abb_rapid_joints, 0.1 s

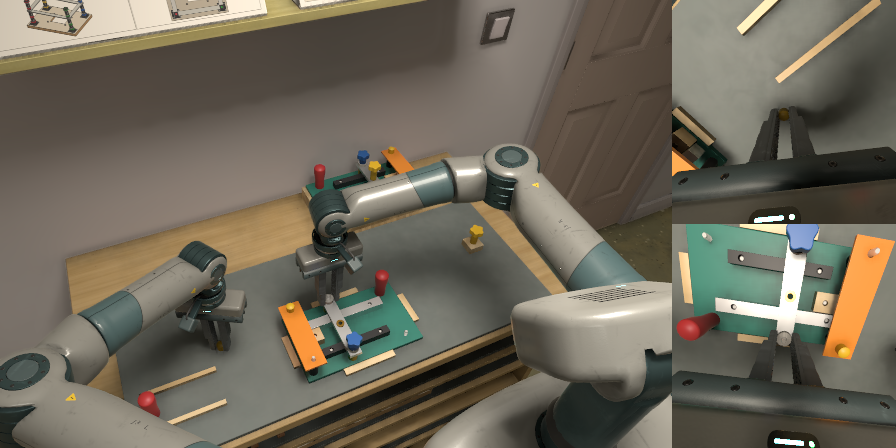R joints 90 12 -99 92 -91 81 -99, 587 30 70, 0 0 -100, 0 100 0, 22. L joints 89 47 -104 103 -94 76 -152, 593 277 29, -1 0 -100, 48 88 0, 16. Torso joints 672. Base. Camera -33 321 1014, 62 -30 -72, -41 -91 3
T_ROB_R: MoveAbsJ [89.9,11.6,-98.5,92.3,-90.6,81.4,-99.0], vmax, fine, tool0;
T_ROB_R: g_MoveTo 21.6;
T_ROB_L: MoveAbsJ [89.3,46.9,-104.3,103.4,-94.1,75.9,-151.8], vmax, fine, tool0;
T_ROB_L: g_MoveTo 16.1;
Set_torso [672.4];
Set_base [0.0,0.0,0.0];

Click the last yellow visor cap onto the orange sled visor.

T_ROB_R: MoveAbsJ [89.7,11.6,-98.7,92.2,-90.8,81.3,-99.1], vmax, fine, tool0;
T_ROB_R: g_MoveTo 16.1;
T_ROB_L: MoveAbsJ [89.7,47.0,-104.2,103.8,-93.8,76.3,-151.6], vmax, fine, tool0;
T_ROB_L: g_MoveTo 0.2;
Set_base [0.1,0.0,0.0];
